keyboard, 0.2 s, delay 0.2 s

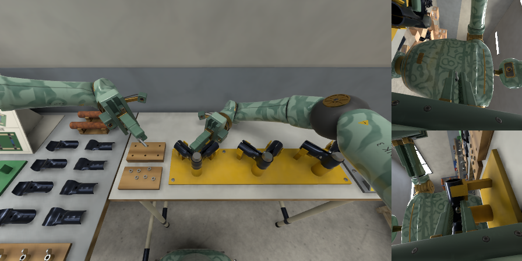R -4 375 246, -67 0 -74, -6 100 5, 16. L -130 268 213, 69 0 -73, -6 -100 -6, 8. Base. Head 0 50. Camera 451, 0 77 64, 100 0 0

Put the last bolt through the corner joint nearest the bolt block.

R> d7 r1 w8 x1 L> x8
